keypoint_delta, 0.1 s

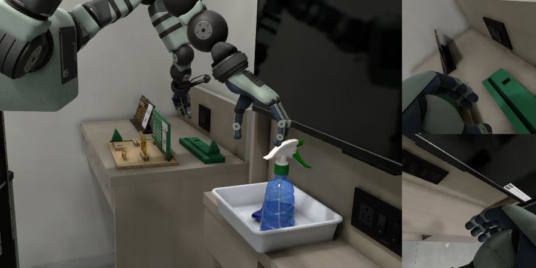R 105 207 791, -1 100 1, 94 1 -34, 61, tips 13 3 105, 17 76 105, 3 76 105, -11 76 102. L -42 350 1629, 26 96 12, 38 1 -92, 31, tips 12 -18 105, 20 -60 105, 5 -61 106, -8 -34 55. Base. Camera 507, 1 25 97, 100 -2 0

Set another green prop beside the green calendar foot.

R500500500496500501504500498t501500500i500501500m500500500 L447486516501500498499499506t500500500i500500500m500500500r500500500 B500500500
